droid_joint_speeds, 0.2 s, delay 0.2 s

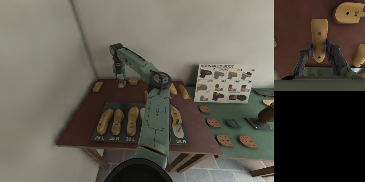R joints 19 100 -84 64 96 -100 -135, 845 151 919, 1 0 -100, 2 -100 0, 42. Torso joints 612. Base. Camera 241 3 1350, 76 3 -65, 4 -100 0

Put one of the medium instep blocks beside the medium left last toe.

[0.63, 0.04, 0.24, 1.11, 0.24, -0.01, 0.54, 0.73, 0.001, 0.000, 0.000, 0.00]
